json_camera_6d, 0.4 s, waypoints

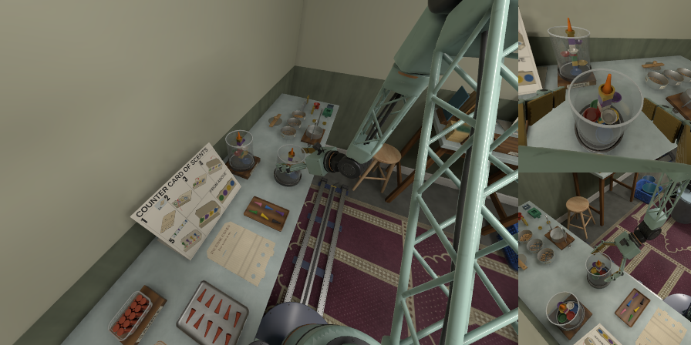R 162 -76 906, -53 -13 84, 77 -48 42, 176. Base. Camera 781, 0 -66 -76
{"arm": {"position": [0.162, -0.076, 0.906], "rotation": [-0.351, -0.866, -0.356, 0.769, -0.483, 0.419], "gripper": 0.176}, "base": [0.000, 0.000, 0.000]}

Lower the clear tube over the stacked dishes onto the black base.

{"arm": {"position": [0.194, -0.074, 0.852], "rotation": [-0.355, -0.866, -0.353, 0.768, -0.485, 0.418], "gripper": 0.176}, "base": [0.000, 0.000, 0.000]}
